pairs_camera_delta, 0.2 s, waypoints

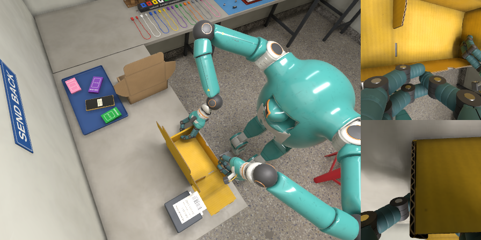R 12 72 1012, -59 65 49, 53 76 -38, 3, tips 0 -11 143, 12 10 144, -12 9 144. L 173 186 854, -39 5 92, -41 -90 -12, 0, tips 0 7 146, 12 -3 147, -12 5 141. Base. Camera 956, 5 -48 -88

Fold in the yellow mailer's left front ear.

R: position x=-1 y=+6 z=+11 rotation rx=+0.3 ry=+1.4 rz=+0.1 grip=-2 thumb thumb_x=+0 thumb_y=+19 thumb_z=-10 index index_x=+0 index_y=-16 index_z=-7 middle middle_x=+0 middle_y=-14 middle_z=-6 | L: position x=+71 y=+28 z=+26 rotation rx=+7.7 ry=+0.3 rz=+2.5 grip=+1 thumb thumb_x=+0 thumb_y=+0 thumb_z=-1 index index_x=+0 index_y=+1 index_z=-1 middle middle_x=+0 middle_y=-11 middle_z=+5 | base forward=+0 left=+0 turn_left=+0.0
